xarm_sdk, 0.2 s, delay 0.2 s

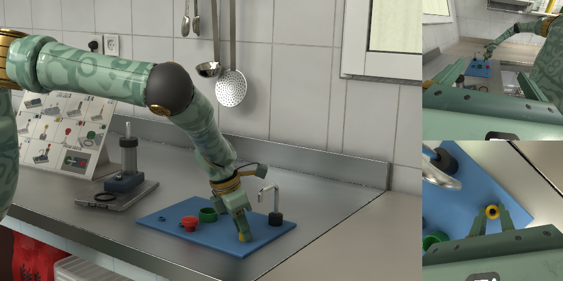R 420 -535 26, 28 -22 -94, -62 -79 0, 26. L 399 148 351, -5 -100 -7, -99 6 -12, 110. Base. Camera -638 -1153 546, 80 54 -24, 56 -83 1
right.set_servo_cartesian([419.7, -535.0, 26.0, -179.8, -20.6, -38.3])
right.set_gripper_position(201)
left.set_servo_cartesian([399.0, 148.3, 350.9, -120.4, -82.1, -152.8])
left.set_gripper_position(850)
base.move(0.0, 0.0, 0.0)

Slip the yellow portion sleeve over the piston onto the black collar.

right.set_servo_cartesian([416.9, -529.6, 39.4, -179.8, -20.6, -37.3])
right.set_gripper_position(169)
left.set_servo_cartesian([399.0, 148.3, 350.9, -120.3, -82.0, -152.9])
base.move(-0.1, 0.1, 0.0)
